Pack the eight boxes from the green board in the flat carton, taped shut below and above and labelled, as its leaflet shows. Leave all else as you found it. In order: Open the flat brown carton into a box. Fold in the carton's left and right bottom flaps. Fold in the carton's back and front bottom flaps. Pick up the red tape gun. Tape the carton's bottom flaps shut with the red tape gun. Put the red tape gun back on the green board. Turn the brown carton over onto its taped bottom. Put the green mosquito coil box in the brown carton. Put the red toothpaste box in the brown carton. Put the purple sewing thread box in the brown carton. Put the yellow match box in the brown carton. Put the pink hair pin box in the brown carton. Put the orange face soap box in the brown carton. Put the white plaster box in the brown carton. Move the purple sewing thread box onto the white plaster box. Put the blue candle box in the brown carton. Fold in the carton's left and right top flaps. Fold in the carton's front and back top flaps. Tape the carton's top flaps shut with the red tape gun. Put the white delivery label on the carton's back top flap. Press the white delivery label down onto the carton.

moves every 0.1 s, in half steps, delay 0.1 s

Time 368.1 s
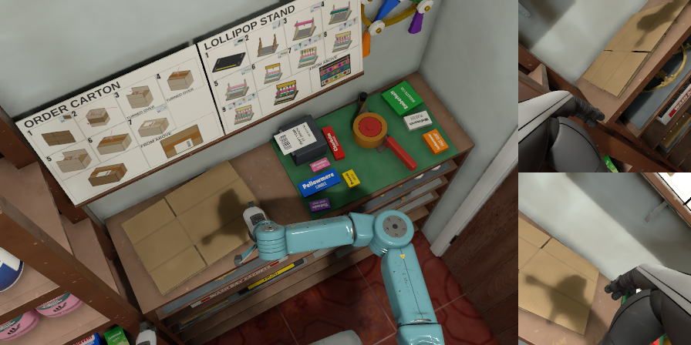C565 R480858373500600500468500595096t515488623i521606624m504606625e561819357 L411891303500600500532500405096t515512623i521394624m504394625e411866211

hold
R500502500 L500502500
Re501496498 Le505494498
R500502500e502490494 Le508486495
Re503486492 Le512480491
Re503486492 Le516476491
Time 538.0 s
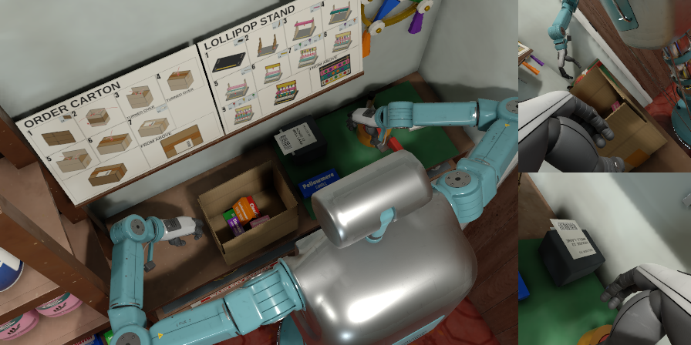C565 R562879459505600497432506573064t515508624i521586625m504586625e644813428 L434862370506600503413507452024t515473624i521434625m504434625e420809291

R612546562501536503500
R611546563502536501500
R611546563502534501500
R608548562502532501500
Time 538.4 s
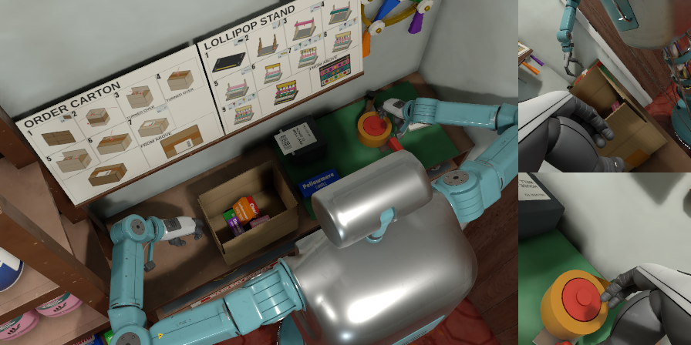C565 R583888471503600497451504587064t515508624i521586625m504586625e653810420 L434862370506600503413507452024t515473624i521434625m504434625e420809291

R605548558502528501500
R589542550502518501500
R569532537500508500500e499498502
R537516521500504500500
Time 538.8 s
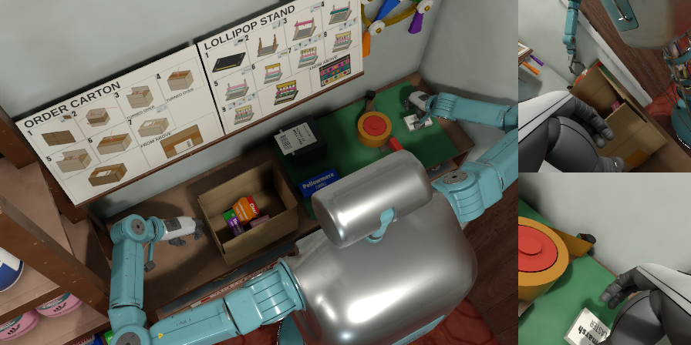C565 R605898483501600497469503595064t515508624i521586625m504586625e655810418 L435862370506600503413507452024t515473624i521434625m504434625e420809291

hold
R500500500
hold
hold
hold
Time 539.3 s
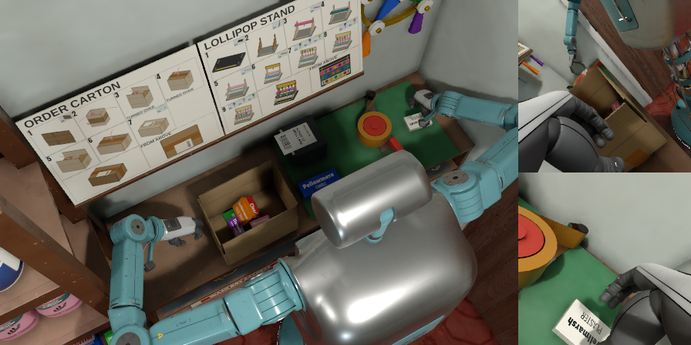C565 R609900486501600497470503595064t515508624i521586625m504586625e655810418 L434862370506600503413507452024t515473624i521434625m504434625e419810291

R500518500
R500532500t500504500i500496500m500497500
R500536500t500506500i500491500m500492500
R500530500i500494500m500489500
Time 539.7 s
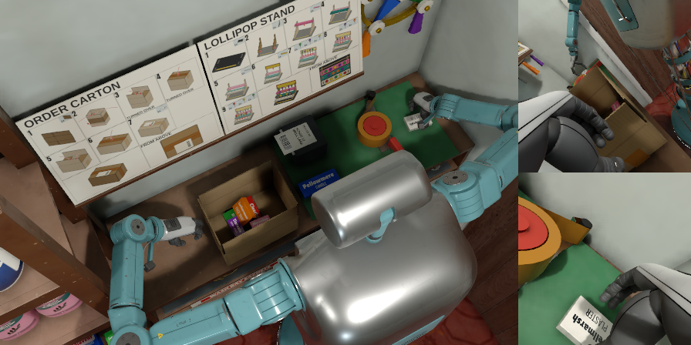C565 R609904486501600497470503595061t515509624i521584625m504585625e653811419 L434862370506600503413507452024t515473624i521434625m504434625e419810291

R500520500t500505500i500495500m500495500
R500508500t500504500i500496500m500496500
Rt500504500
R500502500t500502500i500499500
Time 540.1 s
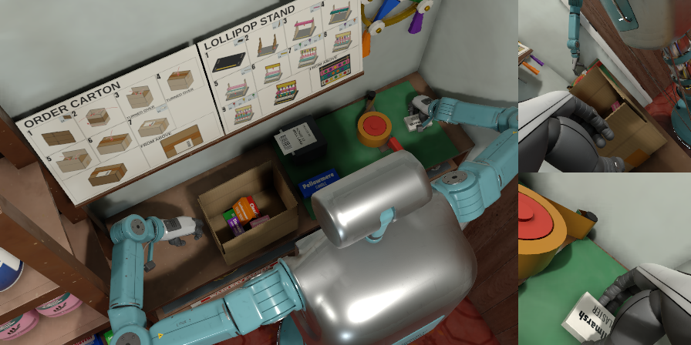C565 R609908486501600497470503595048t515514624i521577625m504577625e652814420 L434862370506600503413507452024t515473624i521434625m504434625e419810291

Rt501507500i500497500m500497500
R500496500t501511499i500494499m500496499
R497470496500498500500
R488438492500494500500t500512498i500492499m500494499
R459420475500482500500t500512498m500494499
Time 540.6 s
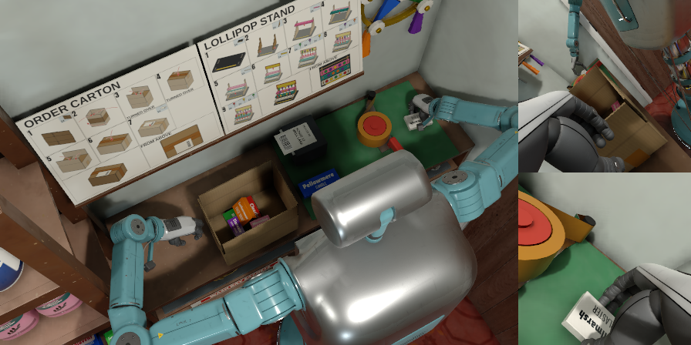C565 R609906486501600497470503595045t515516624i521576625m504576625e653812420 L434862370506600503413507452024t515473624i521434625m504434625e419810291

R427418454500472500500
R407428439500464500500
R399438435500462500500
R393448432497460501500t500511499i500494499
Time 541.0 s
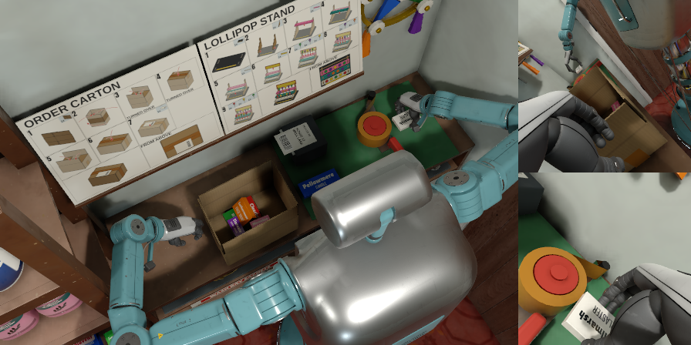C565 R593887475502600498450503586045t515516624i521576625m504576625e657806416 L434862370506600503413507452024t515473624i521434625m504434625e419810291

R390452433497460501500
R389458432500460500500t500510499m500495499
R389460432500460500500e465512538
R389462432499460502500t501510499i500495500
